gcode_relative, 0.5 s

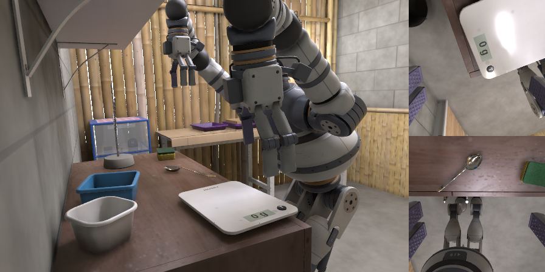R 397 -87 270, 0 0 -100, 0 -100 0, 120. L 423 381 138, -17 -12 -98, -24 -96 16, 120. Camera 681 743 245, -39 -91 -16, -91 40 -4

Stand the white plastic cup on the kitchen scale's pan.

T1 G91 G1 X0.0 Y0.0 Z0.0 A0.0 B0.0 C0.0 S120.0
T2 G91 G1 X59.6 Y-1.5 Z-65.3 A-8.2 B-13.8 C-18.9 S120.0
